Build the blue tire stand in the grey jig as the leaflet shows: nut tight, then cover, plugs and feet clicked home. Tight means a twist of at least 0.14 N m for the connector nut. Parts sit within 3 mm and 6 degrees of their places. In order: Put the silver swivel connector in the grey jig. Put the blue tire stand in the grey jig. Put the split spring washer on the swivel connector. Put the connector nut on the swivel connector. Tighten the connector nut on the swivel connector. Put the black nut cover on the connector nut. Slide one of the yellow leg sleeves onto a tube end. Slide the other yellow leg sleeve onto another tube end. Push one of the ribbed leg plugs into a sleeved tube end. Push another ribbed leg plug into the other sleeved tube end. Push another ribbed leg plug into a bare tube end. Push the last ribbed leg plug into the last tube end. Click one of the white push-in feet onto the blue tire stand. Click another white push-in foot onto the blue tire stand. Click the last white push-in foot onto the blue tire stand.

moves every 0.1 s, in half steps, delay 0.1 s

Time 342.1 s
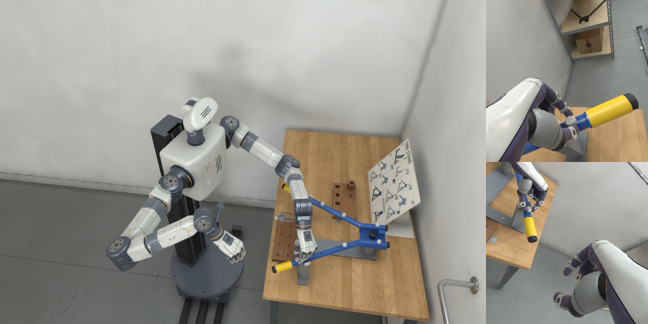C543 R481830468500600500592500461017t515524625i515569625m506543574r490540566l479539559e381807458 L546860482477597488465504594005t516468624i516440625m507455562r490457556l478458551e543835591

L500500500
hold
L500506500t503479492i504521492m500500502r500501501l500501501
L500514500t504466483i506533482r500501502
L500520500t506460478i507539476m500500501r500500501
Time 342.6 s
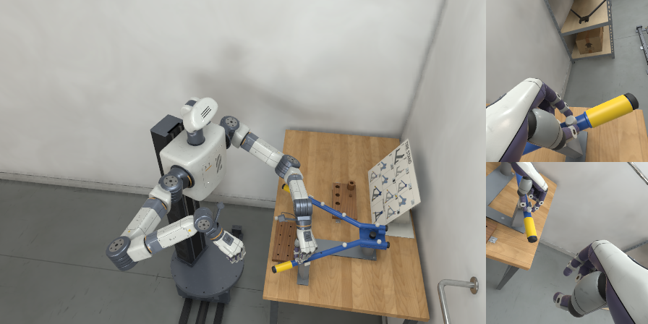C543 R481830468500600500592500461017t515524625i515569625m506543574r490540566l479539559e381807458 L546860483478597487465504593004t516467624i519440626m507455563r490458556l478458552e543835592

L498524501500500500500l501500500
L500526500i507538477m500500499r500499499
Ll500499499
L501518498
L501510498
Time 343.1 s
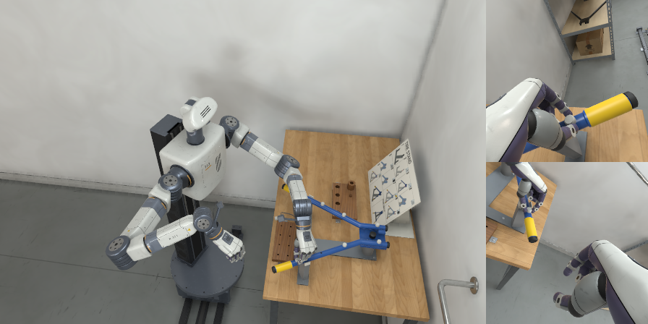C543 R481830469500600500592500461017t515524625i515569625m506543574r490540566l479539559e381807458 L546861483478596486465506594003t516465624i516440625m507455563r490457556l478458551e543836592

L501500498
L501494498
L501492498
L500492500
L500492500
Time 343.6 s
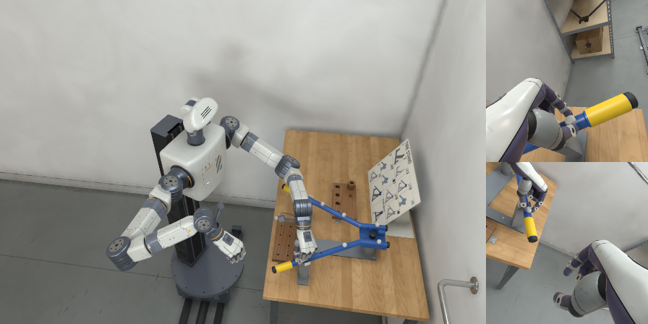C543 R481830468500600500592500461017t515524625i515569625m506543574r490540566l479539559e381807458 L546860482477597488465504594003t515466624i516440625m507455563r490457556l478458551e543835591

hold
hold
L500500500t505470487i506531485
L500502500t502489497i502511497
Lt500501500i500499500
